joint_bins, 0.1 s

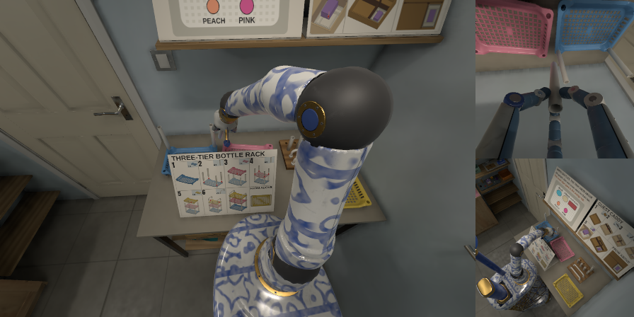R joints 13 12 29 117 -25 18 -20, 569 118 282, 57 12 -81, 43 80 42, 15, tips 0 -16 146, 14 8 146, -12 7 146. Torso joints 572. Base. Camera 13 140 788, 59 -9 -80, -15 -99 0

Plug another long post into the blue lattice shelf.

119 133 129 122 125 133 131 0 128 128 128 128 128 128 128 128 128 128 128 128 128
